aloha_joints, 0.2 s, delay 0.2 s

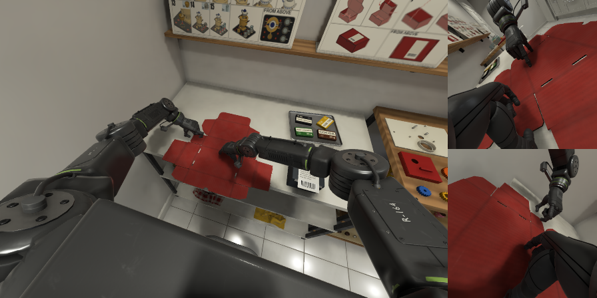R joints 69 5 -109 68 76 -27 1, 492 124 791, 0 1 -100, 35 94 1, 61, tips 13 -11 103, 13 88 104, 5 37 62, -8 34 56, -18 33 50. L joints 53 36 -59 33 113 -74 -103, 557 320 793, 2 -10 -99, -16 98 -11, 28, tips 13 -11 91, 13 -67 91, 5 -37 63, -8 -34 55, -18 -33 50. Torso joints 760. Base. Head 18 55. Camera 120 23 1419, 54 18 -82, 31 -95 0
[0.922, 0.634, -1.034, 0.570, 1.981, -1.287, -1.802, 0.35, 0.013, -0.011, 0.091, 0.013, -0.067, 0.091, 0.005, -0.037, 0.063, -0.008, -0.034, 0.055, -0.018, -0.033, 0.050, 1.202, 0.081, -1.897, 1.189, 1.320, -0.464, 0.017, 0.76, 0.013, -0.011, 0.103, 0.013, 0.088, 0.104, 0.005, 0.037, 0.062, -0.008, 0.034, 0.056, -0.018, 0.033, 0.050, 0.760, 0.000, 0.000, 0.000, 0.314, 0.960]

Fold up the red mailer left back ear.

[0.926, 0.580, -1.030, 0.481, 1.975, -1.287, -1.848, 0.35, 0.013, -0.011, 0.091, 0.013, -0.068, 0.091, 0.005, -0.036, 0.063, -0.008, -0.034, 0.055, -0.018, -0.033, 0.049, 1.189, 0.075, -1.900, 1.170, 1.330, -0.459, -0.001, 0.56, 0.013, 0.003, 0.106, 0.014, 0.076, 0.107, 0.005, 0.037, 0.063, -0.008, 0.034, 0.056, -0.018, 0.033, 0.051, 0.759, 0.000, 0.000, 0.000, 0.313, 0.960]
